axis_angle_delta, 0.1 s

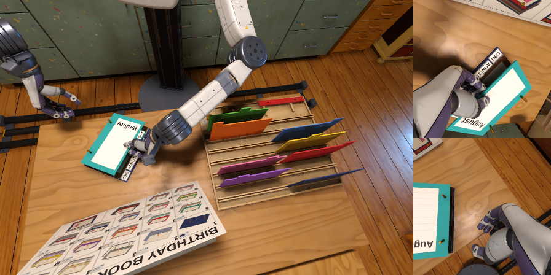R 529 -153 102, -16 59 -79, 67 -52 -53, 31, tips 15 24 124, 21 70 125, 4 70 125, -13 71 121, -27 73 109. L 617 35 59, -17 -94 -30, -32 -23 92, 0, tips 18 -44 122, 21 -57 124, 5 -54 122, -12 -57 121, -28 -59 109. Base. Camera 815 269 656, -40 3 -92, -11 99 8

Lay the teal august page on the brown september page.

right position: 0.0 0.0 0.0; gripper: 3.1; thumb: 0.0 0.0 0.0; index: 0.0 0.0 0.0; little: 0.0 0.0 0.0
left position: 0.0 -0.1 -0.7; rotation: 0.99 -0.15 0.00 3.0; thumb: 0.2 -2.3 -1.3; index: -0.1 1.3 -0.5; middle: 0.0 0.9 -0.5; ring: 0.0 0.0 0.0
base: 0.0 0.0 0.0
